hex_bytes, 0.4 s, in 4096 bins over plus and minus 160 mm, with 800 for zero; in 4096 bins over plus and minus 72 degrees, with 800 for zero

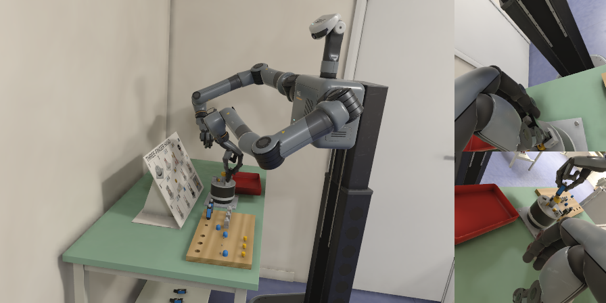R -65 508 1810, 1 100 0, 36 0 -93, 36, tips 17 20 123, 26 73 125, 6 73 124, -13 40 66. L 57 513 1448, -10 100 1, -94 -9 -32, 12, tips 17 -32 124, 25 -61 125, 6 -61 124, -14 -43 57. Base. Camera 679, 2 29 96, 100 -8 0

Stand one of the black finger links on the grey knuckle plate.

800800800800800800A0980080080080080080080080080080080080082E83E81A87A7D07F5FFF800800800800800800800800800800800800800800800
